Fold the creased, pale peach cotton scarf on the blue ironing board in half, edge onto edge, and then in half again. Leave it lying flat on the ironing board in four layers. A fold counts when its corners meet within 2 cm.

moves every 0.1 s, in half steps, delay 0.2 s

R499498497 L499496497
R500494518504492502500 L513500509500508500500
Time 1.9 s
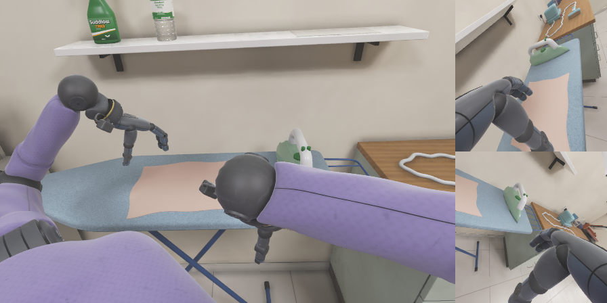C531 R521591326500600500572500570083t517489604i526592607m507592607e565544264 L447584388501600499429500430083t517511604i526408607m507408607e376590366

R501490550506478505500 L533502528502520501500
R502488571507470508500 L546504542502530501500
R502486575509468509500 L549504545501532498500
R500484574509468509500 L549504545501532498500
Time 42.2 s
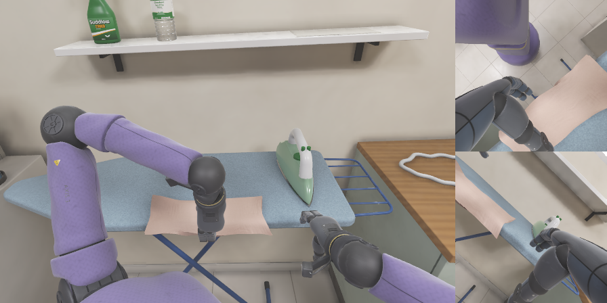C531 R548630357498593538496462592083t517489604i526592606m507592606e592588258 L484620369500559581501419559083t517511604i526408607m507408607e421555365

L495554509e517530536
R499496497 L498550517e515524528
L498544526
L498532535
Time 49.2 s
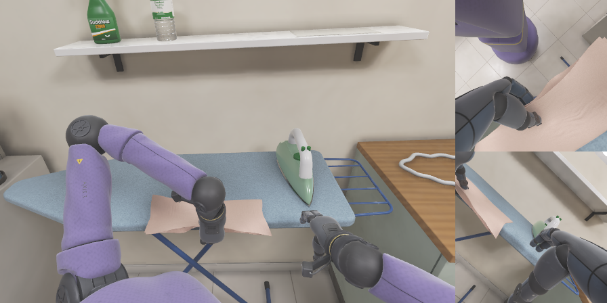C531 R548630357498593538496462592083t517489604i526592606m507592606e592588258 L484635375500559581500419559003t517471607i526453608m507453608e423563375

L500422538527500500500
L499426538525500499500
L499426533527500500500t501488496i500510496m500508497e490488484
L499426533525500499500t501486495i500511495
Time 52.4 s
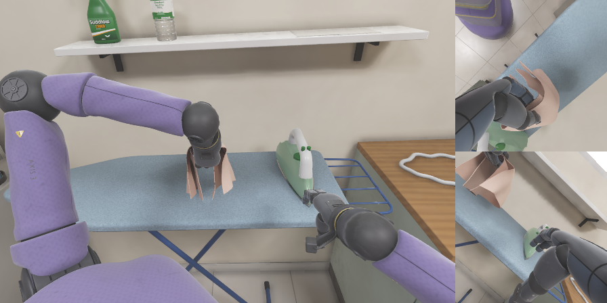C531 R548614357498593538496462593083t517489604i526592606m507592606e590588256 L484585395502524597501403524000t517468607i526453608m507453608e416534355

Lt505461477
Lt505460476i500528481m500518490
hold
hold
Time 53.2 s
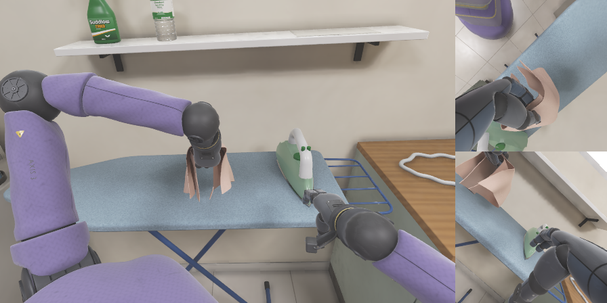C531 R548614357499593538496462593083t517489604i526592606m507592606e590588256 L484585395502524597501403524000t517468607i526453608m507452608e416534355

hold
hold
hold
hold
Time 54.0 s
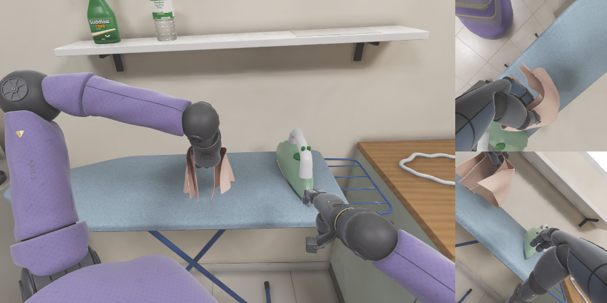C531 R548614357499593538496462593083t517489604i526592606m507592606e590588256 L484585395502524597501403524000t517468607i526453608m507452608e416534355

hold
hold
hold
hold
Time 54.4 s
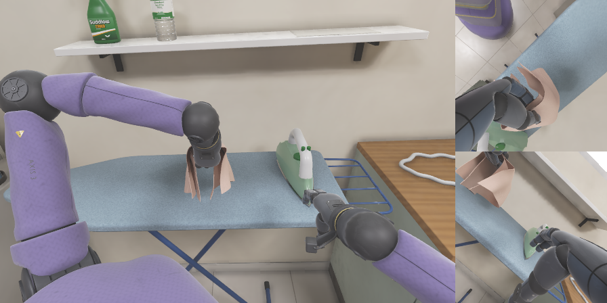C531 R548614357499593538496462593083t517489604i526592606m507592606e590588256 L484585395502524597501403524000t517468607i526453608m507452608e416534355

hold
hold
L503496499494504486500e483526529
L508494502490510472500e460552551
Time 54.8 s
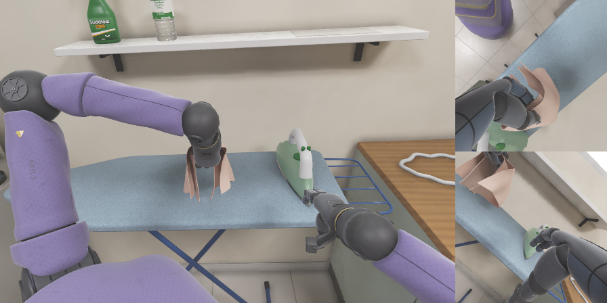C531 R548614357499593538496462593083t517489604i526592606m507592606e590588256 L484585395502524597501403524000t517468607i526453608m507452608e416534355

L507496504486512466500e454556546
L510496503486512466500e458546530
L511492501488512467500e461542523
L511494501488512467500
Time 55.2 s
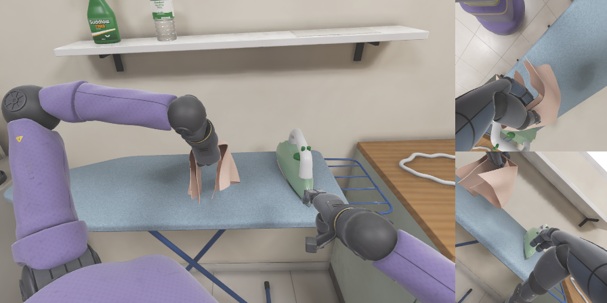C531 R548614357499593538496462593083t517489604i526592606m507592606e590588256 L486585395516531594482408534000t517468607i526452608m507452608e406544363

L510496503486512466500
L510496503486512466500
L510494503488512467500
L510494503488512467500
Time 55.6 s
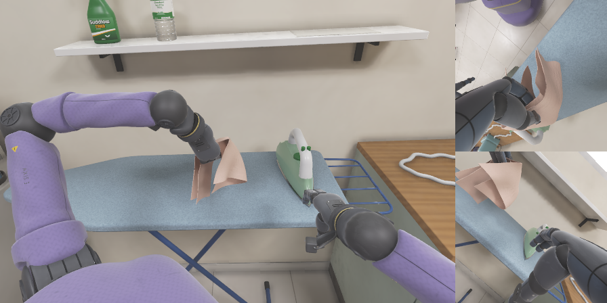C531 R548614357499593538496462593083t517489604i526592606m507592606e590588256 L489584396534535588461421546000t517468607i526452608m507452608e397555368

L511496501488512467500
L511498501486512466500
L510496503485512468500
L512496504487512469500
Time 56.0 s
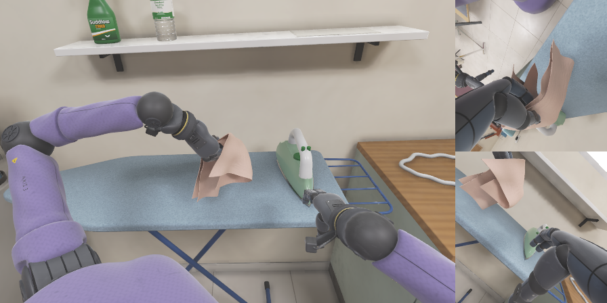C531 R548614357499593538496462593083t517489604i526592606m507592606e590588256 L492584397550533580447438558000t517468607i526452608m507452608e390566371

L512498502488510467500
L511498501486512466500
L511498501486512466500
L512496502486512466500
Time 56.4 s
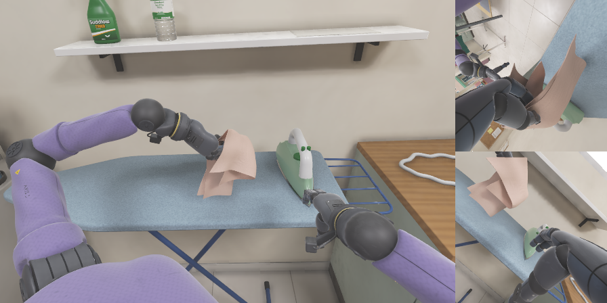C531 R548614357499593538496462593083t517489604i526592606m507592606e590588256 L495584398563527573440458568000t516468607i526452608m507452608e386578373

L512498502488512467500
L511498501487512469500
L509498500489510474500
L507496499494506481500
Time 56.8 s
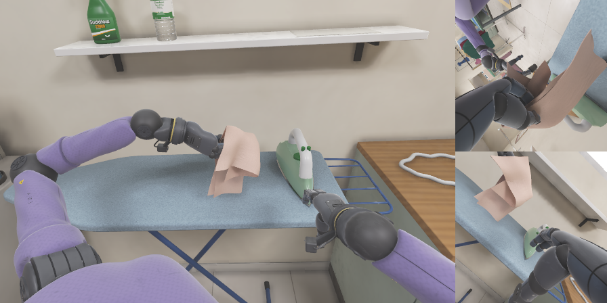C531 R548614357499593538496462593083t517489604i526592606m507592606e590588256 L498584399574517565438480576000t516468607i526452608m507452608e384587373

L504496497497502489500
hold
hold
hold
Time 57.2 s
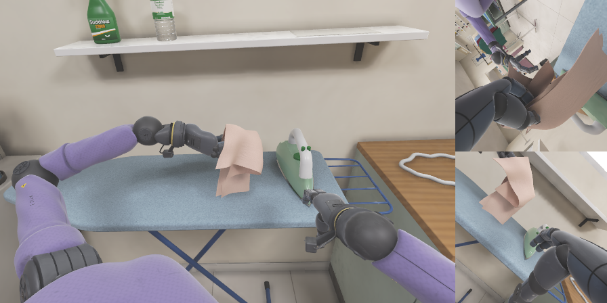C531 R548614357499593538496462593083t517489604i526592606m507592606e590588256 L499583399576513563438487577000t516468607i526452608m507452608e383589373

hold
hold
L499496493
hold
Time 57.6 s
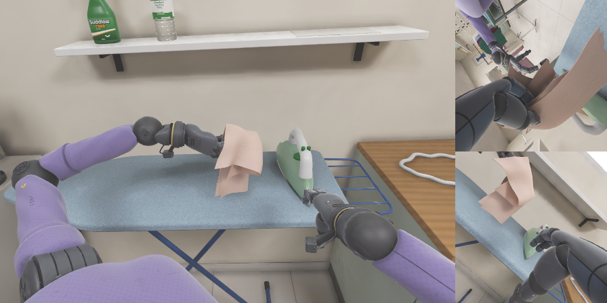C531 R548614357499593538496462593083t517489604i526592606m507592606e590588256 L499583399576513563438486577000t516468607i526452608m507452608e383589373

hold
L500498496
hold
hold
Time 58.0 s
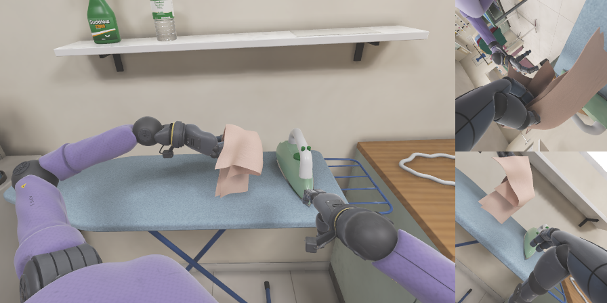C531 R548614357499593538496462593083t517489604i526592606m507592606e590588256 L499583399576513563438486577000t516468607i526452608m507452608e383589373

hold
hold
hold
hold
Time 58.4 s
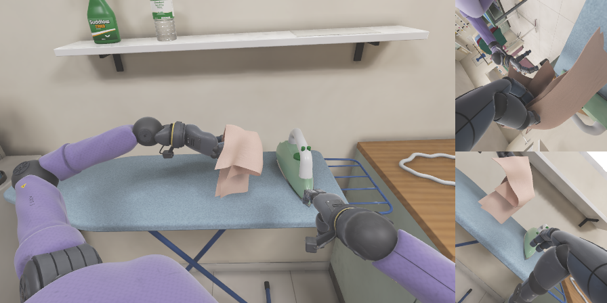C531 R548614357499593538496462593083t517489604i526592606m507592606e590588256 L499583399576513563438486577000t516468607i526452608m507452608e383589373

hold
L488514510496500495500
L477530522490500493500
L470538532497500501500
L470534532509502514500
L476524524512502515500
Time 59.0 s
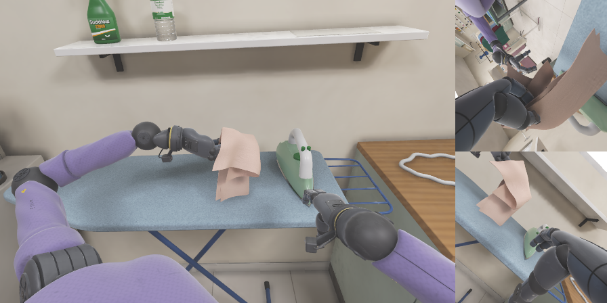C531 R548614357499593538496462593083t517489604i526592606m507592606e590588256 L495589403576514563438490578000t516468607i526452608m507452608e381596371

L485516517510502512500
L492508507
L496500500501500503500
hold
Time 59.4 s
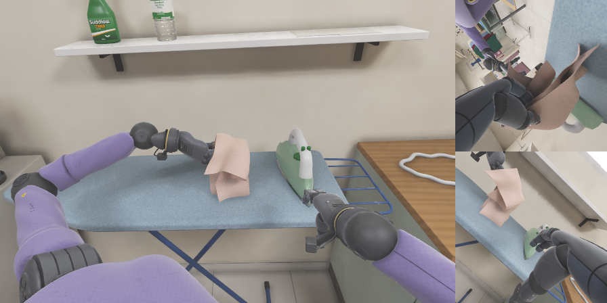C531 R548614357499593538496462593083t517489604i526592606m507592606e590588256 L491594408576517563440480577000t516468607i526452608m507452608e380597371

L500496496
hold
hold
hold
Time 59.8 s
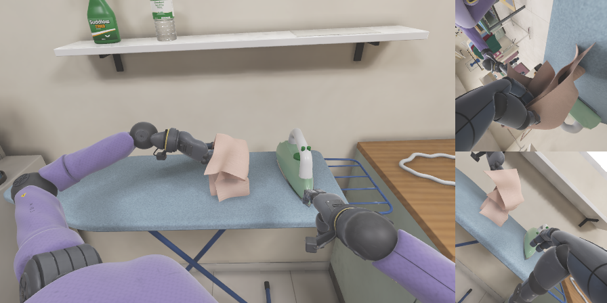C531 R548614357499593538496462593083t517489604i526592606m507592606e590588256 L491594408576517563440479577000t516468607i526452608m507452608e380597371

hold
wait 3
L494502503511504510500
L488508510519506519500
L487510511524506524500
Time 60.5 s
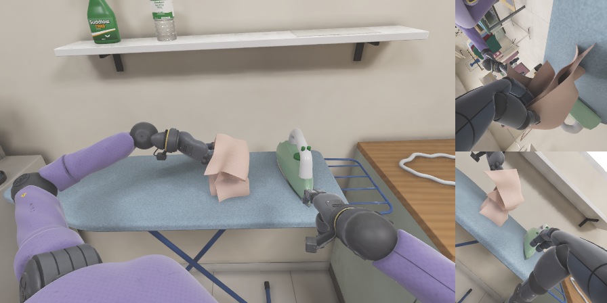C531 R548614357499593538496462593083t517489604i526592606m507592606e590588256 L490595409576517563443473577000t516468607i526452608m507452608e380597371

L487510511524506524500
L487510511524506524500
L487510511524506524500
L487510511526506524500
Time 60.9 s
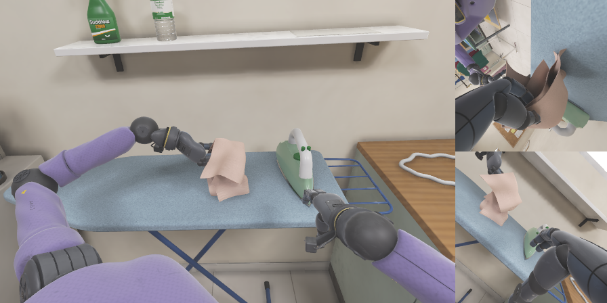C531 R548614357499593538496462593083t517489604i526592606m507592606e590588256 L488597412576519562451453574000t517468607i526452608m507452608e381594372

L488510510526506524500
L489510508525506522500
L489508508524506519500
L493506505520504517500
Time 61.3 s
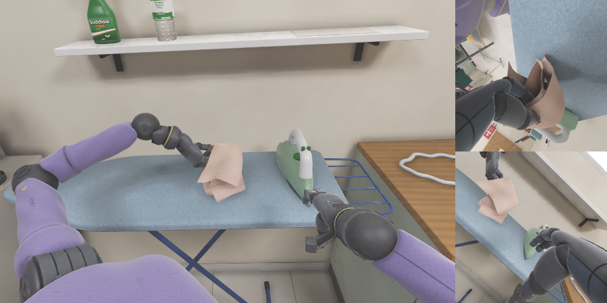C531 R548614357499593538496462593083t517489604i526592606m507592606e590588256 L486601415575520562465433565000t517468607i526452608m507452608e382591372

L496502503516504513500
L498500499508502506500
hold
hold
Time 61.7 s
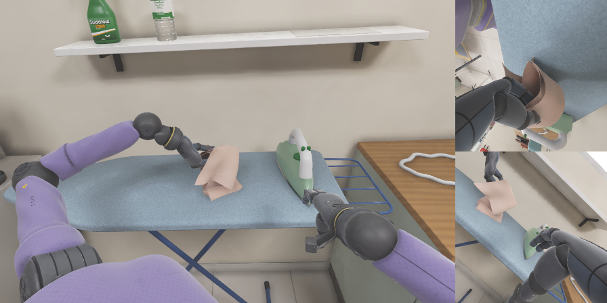C531 R548614357499593538496462593083t517489604i526592606m507592606e590588256 L485602416575520562473423558000t517468607i526452608m507452608e383590373

hold
L499496497
hold
hold
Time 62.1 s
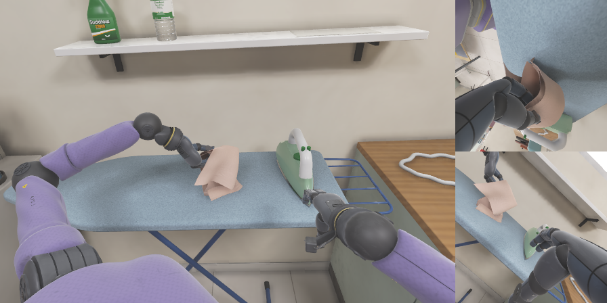C531 R548614357499593538496462593083t517489604i526592606m507592606e590588256 L485602416575520563473423558000t517468607i526452608m507452608e383590373

hold
hold
hold
hold
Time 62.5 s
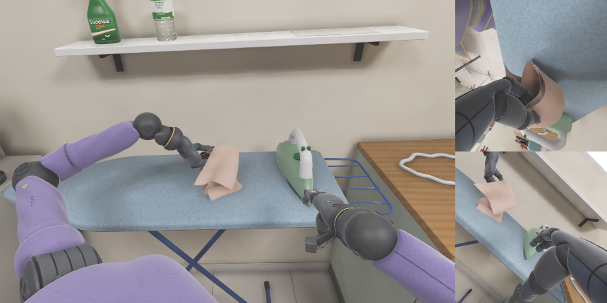C531 R548614357499593538496462593083t517489604i526592606m507592606e590588256 L485602416575520563473423558000t517468607i526452608m507452608e383590373

hold
hold
hold
hold
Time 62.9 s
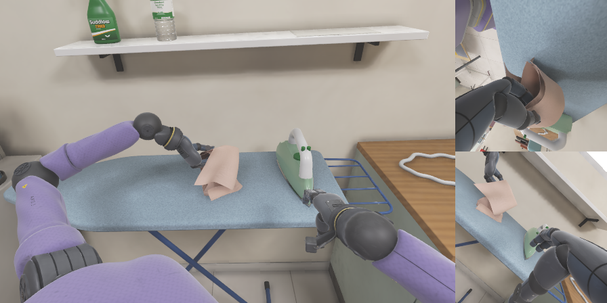C531 R548614357499593538496462593083t517489604i526592606m507592606e590588256 L485602416575520563473423558000t517468607i526452608m507452608e383590373

hold
hold
hold
L507474486511502510500
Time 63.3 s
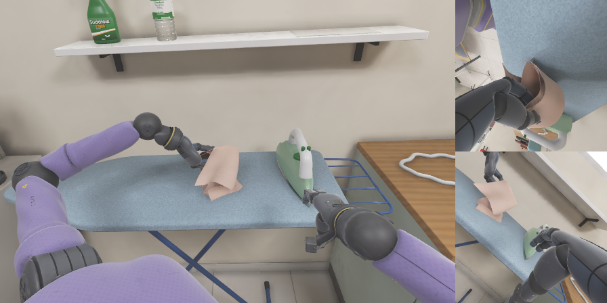C531 R548614357499593538496462593083t517489604i526592606m507592606e590588256 L485602416575520563473423558000t517468607i526452608m507452608e383590373

L516452474520502522500
L521440468523502525500
L523442469523502525500e536426505
L529450461523504525500e546424503
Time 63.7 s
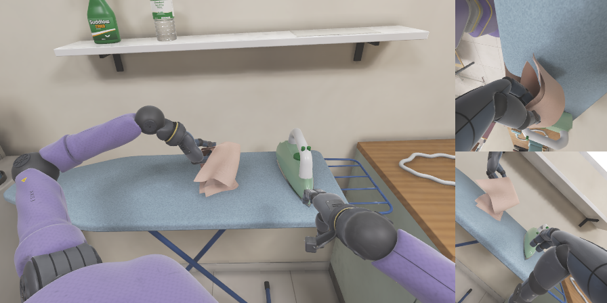C531 R548614357499593538496462593083t517489604i526592606m507592606e590588256 L487595412574522564484414549000t517468607i526452608m507452608e386580373

L539458450522504527500e550418499
L544462442522504527500
L547466439520504526500
L548480437518504523500
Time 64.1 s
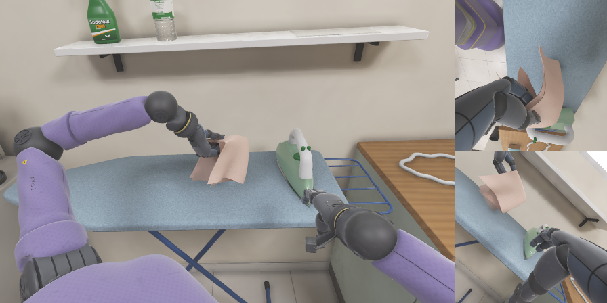C531 R548614357499593538496462593083t517489604i526592606m507592606e590588256 L495586403571526566503406534000t517468607i526452608m507452608e396563373

L550494438516504522500
L540502449511504517500
L529500461507502513500
L514500478
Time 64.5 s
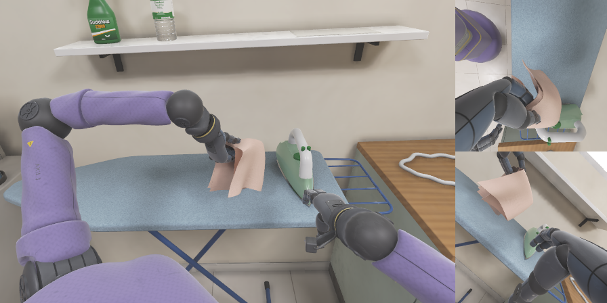C531 R548614357498593538496462593083t517489604i526592606m507592606e590588256 L505584391568529567519404523000t517468607i526452608m507452608e410548369

L505498491
hold
hold
hold
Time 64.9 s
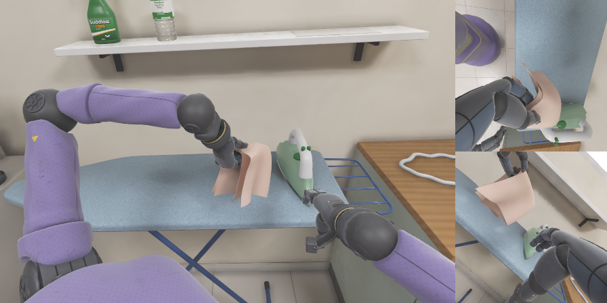C531 R548614357499593538496462593083t517489604i526592606m507592606e590588256 L507585389568530567521405522000t517468607i526452608m507452608e413546368

hold
L497496501502500501500
hold
hold
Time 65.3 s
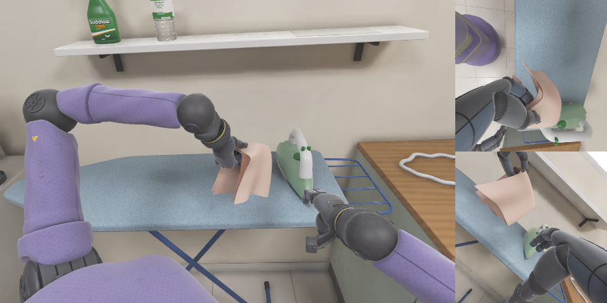C531 R548614357499593538496462593083t517489604i526592606m507592606e590588256 L507584389568530567522405521000t517468607i526452608m507452608e413546368

hold
hold
hold
hold
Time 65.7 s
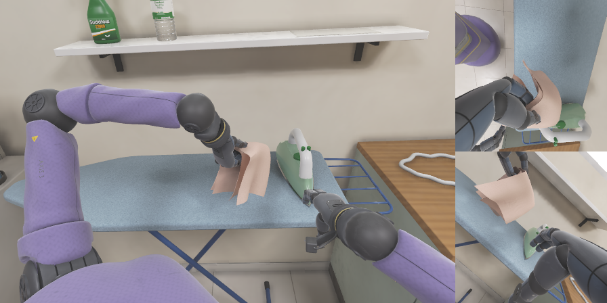C531 R548614357499593538496462593083t517489604i526592606m507592606e590588256 L507584389568530567522405521000t517468607i526452608m507452608e413546368

hold
hold
hold
hold
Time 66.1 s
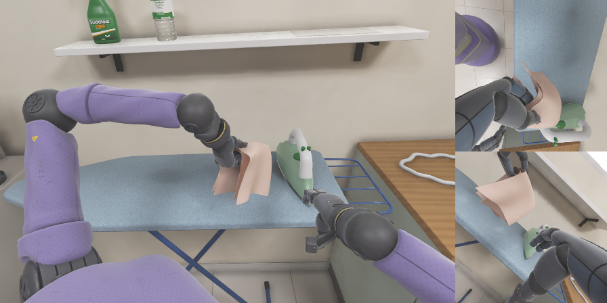C531 R548614357499593538496462593083t517489604i526592606m507592606e590588256 L507584389568530567522405521000t517468607i526452608m507452608e413546368

hold
hold
hold
hold
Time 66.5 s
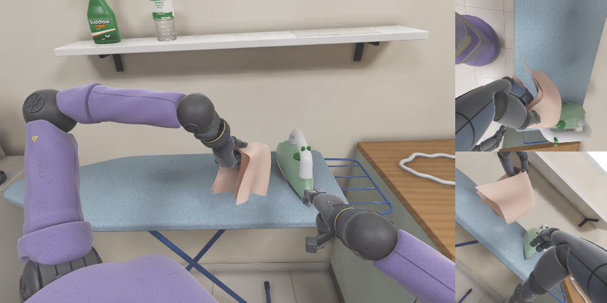C531 R548614357499593538496462593083t517489604i526592606m507592606e590588256 L507584389568530567522405521000t517468607i526452608m507452608e413546368

hold
hold
hold
hold
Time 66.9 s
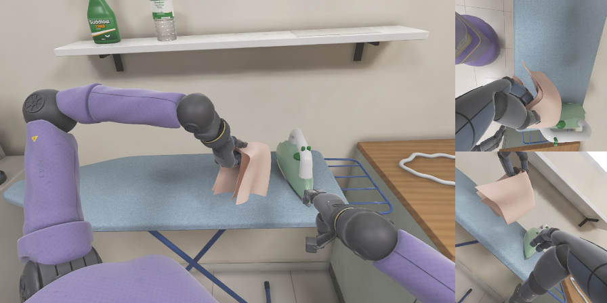C531 R548614357499593538496462593083t517489604i526592606m507592606e590588256 L507584389568530567522405521000t517468607i526452608m507452608e413546368

hold
hold
hold
L501496498514502507500
L502494496527506514500
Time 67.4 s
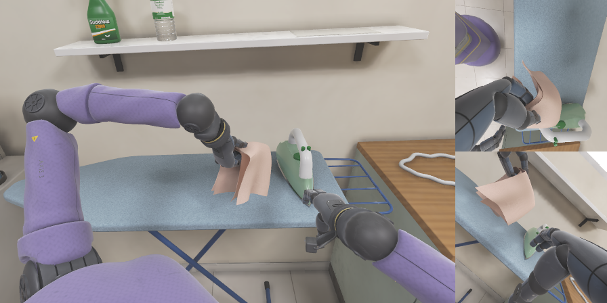C531 R548614357499593538496462593083t517489604i526592606m507592606e590588256 L507584389568530567522405521000t517468607i526452608m507452608e413546368

L501494494534508517500
L501494494534506517500e523490499
L500494496534506517500e528504512
L500494496532506517500e528510516
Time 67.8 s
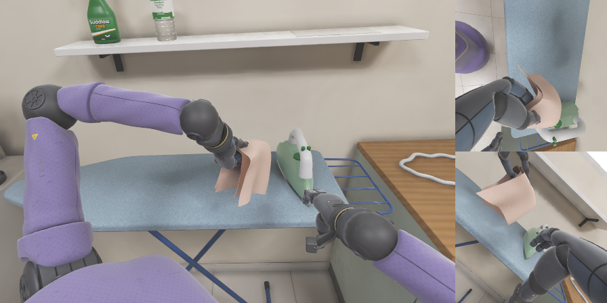C531 R548614357499593538496462593083t517489604i526592606m507592606e590588256 L507584389568524569532405502000t517468607i526452608m507452608e416542365

L500494496532506517500e526506511
L500494496534506517500e528508512
L500494496535506516500e528508512
L500496496533506515500e525510513
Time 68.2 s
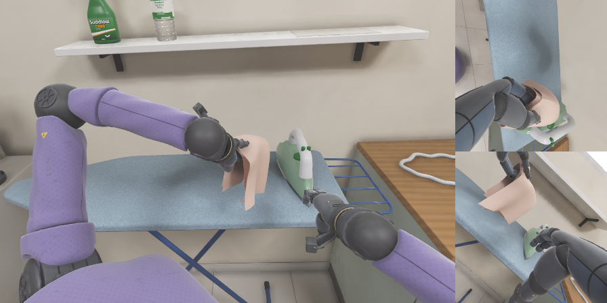C531 R548614357499593538496462593083t517489604i526592606m507592606e590588256 L507583389569515571543412478000t517468607i526452608m507452608e421544368

L500496496525504513500
L500496496518504509500
L499494497511502506500
hold
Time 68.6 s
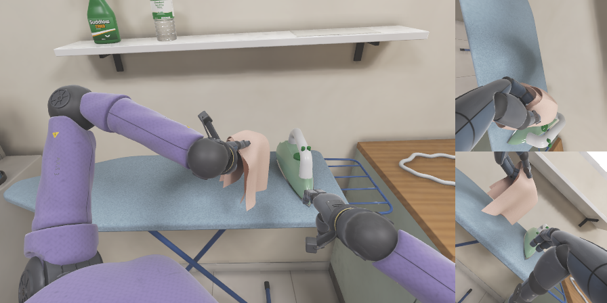C531 R548614357498593538496462593083t517489604i526592606m507592606e590588256 L508582388571508570550424459000t517468607i526452608m507452608e425544369

hold
hold
hold
hold
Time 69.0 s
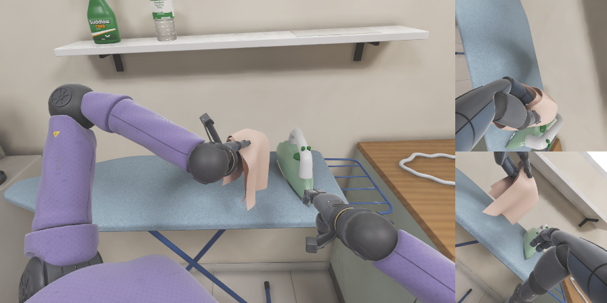C531 R548614357499593538496462593083t517489604i526592606m507592606e590588256 L508582388571507570551426456000t517468607i526452608m507452608e425544368

hold
hold
hold
hold
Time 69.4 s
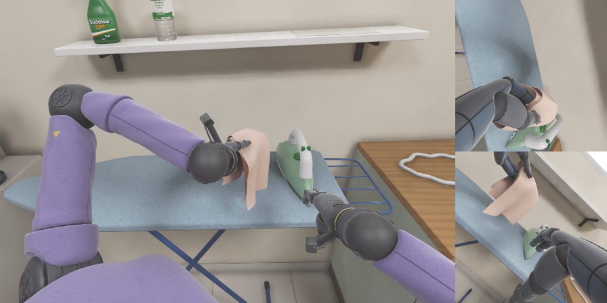C531 R548614357499593538496462593083t517489604i526592606m507592606e590588256 L508582388571507570551426456000t517468607i526452608m507452608e425544368

hold
hold
hold
hold
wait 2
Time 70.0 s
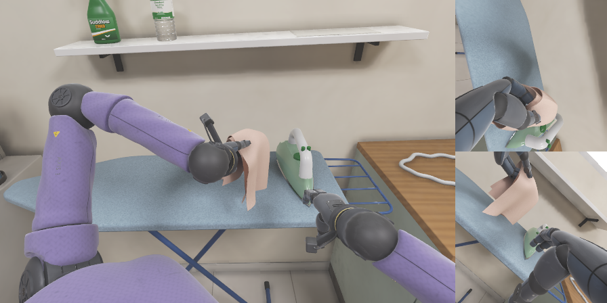C531 R548614357499593538496462593083t517489604i526592606m507592606e590588256 L508582388571507570551426456000t517468607i526452608m507452608e425544368

L472500528e468526519
L446502560e429546529
L434504576e415558526
L436502573e418560519
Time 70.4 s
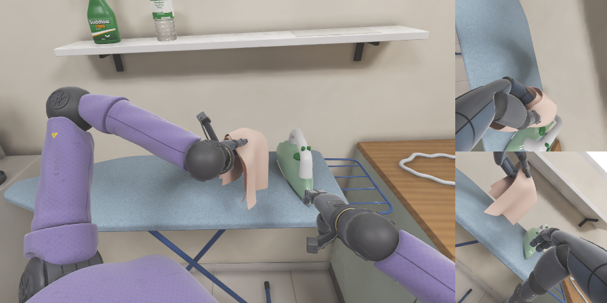C531 R548614357498593538496462593083t517489604i526592606m507592606e590588256 L502583395571507570550426456000t517468607i526452608m507452608e417549371

L436500573e421564513
L436500573e428566508
L436502573e435570505
L436502573e441572501
